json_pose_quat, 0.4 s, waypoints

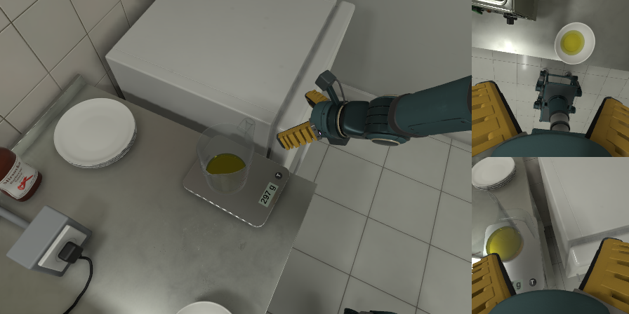R 637 -385 970, 77 -10 -63, -13 -99 0, 85. L 590 160 1172, 0 0 -100, 0 -100 0, 87. Camera 591 8 1531, 19 -41 -89, -90 -44 1
{"right": {"position": [0.637, -0.385, 0.970], "rotation": [0.029, 0.900, -0.057, 0.430], "gripper": 0.085}, "left": {"position": [0.590, 0.160, 1.172], "rotation": [0.000, 1.000, 0.000, 0.000], "gripper": 0.087}}

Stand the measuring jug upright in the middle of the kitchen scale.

{"right": {"position": [0.636, -0.386, 0.971], "rotation": [0.028, 0.904, -0.057, 0.422], "gripper": 0.087}}
